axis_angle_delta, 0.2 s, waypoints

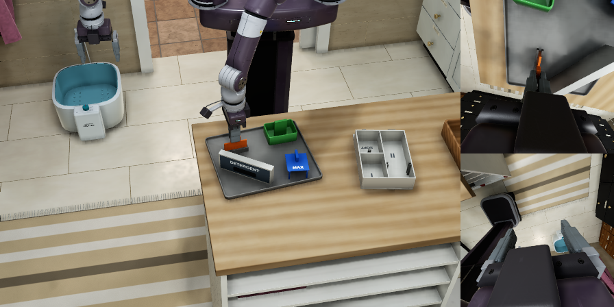R 204 -514 230, 0 0 -100, 0 -100 0, 94. L 425 -118 74, -1 0 -100, 98 20 -1, 7. Base. Camera 1766 -180 1361, -70 2 -71, 6 100 -2

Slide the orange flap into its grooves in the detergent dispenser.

right position: 0.0 0.0 0.0; rotation: -0.92 -0.39 0.02 0.1
left position: 0.1 0.0 1.1; gripper: 0.0
base: 0.0 0.0 0.0
